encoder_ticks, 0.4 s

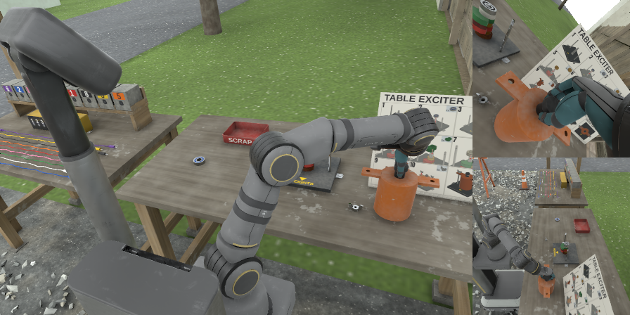R joints 34 22 -17 78 39 60 -62, 464 -309 979, 0 0 -100, 100 -1 0, 20, tips 12 22 104, 20 54 105, 5 55 105. Torso joints 428. Base. Camera -332 -270 1532, 73 41 -54, 41 -90 -13
2437,2296,1852,2933,2494,2735,1343,20,12,22,104,20,54,105,5,55,105,428,0,0,2048

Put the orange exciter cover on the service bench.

2440,2299,1857,2961,2503,2709,1323,5,13,36,100,19,46,102,5,48,102,428,0,0,2048
